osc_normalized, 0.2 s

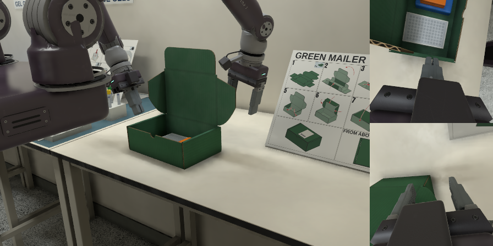R 580 -167 144, 1 25 -97, -1 -97 -25, 70. L 450 134 110, -1 -47 -88, -100 0 1, 2. Base. Camera -275 -795 448, 67 67 -32, 69 -72 -6

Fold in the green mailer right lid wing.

[-0.010, -0.002, -0.003, 0.000, 0.000, 0.000, -0.50, -0.005, -0.003, 0.003, 0.000, 0.000, 0.000, 0.87, 0.000, 0.000, 0.000]
